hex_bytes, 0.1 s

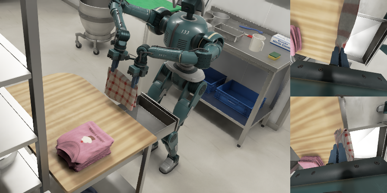R -57 887 1469, -16 97 -16, 71 23 67, 3. L 66 899 1347, -13 99 -12, 71 17 69, 4. Base. Camera 1892, 8 58 81, 99 -14 0

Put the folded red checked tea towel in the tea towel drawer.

7748227F87DA8197FDFFF77A8257F3800800800FE0800800800
